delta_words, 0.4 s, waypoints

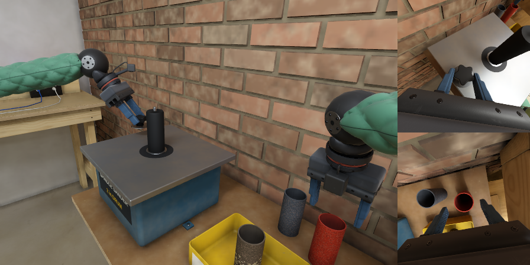R 289 309 382, 16 98 13, 66 0 -75, 74. L -189 232 706, 61 78 -8, -13 0 -99, 43. Base. Camera 460, 1 36 93, 100 -3 0

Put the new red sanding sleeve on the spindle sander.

R right 6 down 54 away 5 tipaway 0 close 6 L right 0 close 9 B500500500
